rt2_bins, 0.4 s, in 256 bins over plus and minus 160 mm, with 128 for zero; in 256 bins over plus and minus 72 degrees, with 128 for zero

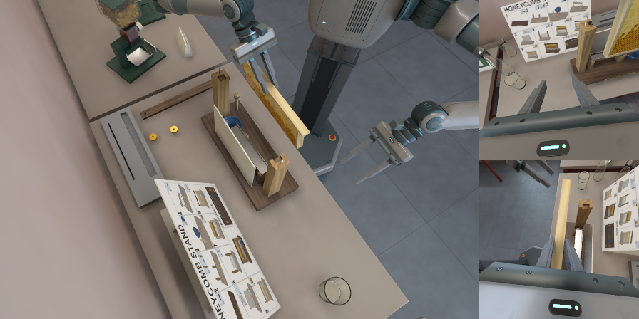R 480 -141 413, 20 53 -82, 79 -58 -18, 25. L 600 194 309, 54 -44 -72, -67 -74 -4, 66. Base. Camera 1086 12 1178, -39 -16 -91, -40 91 1

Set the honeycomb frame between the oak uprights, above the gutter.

0 139 120 86 129 129 128 217 128 128 128 128 128 128 123 128 128 128
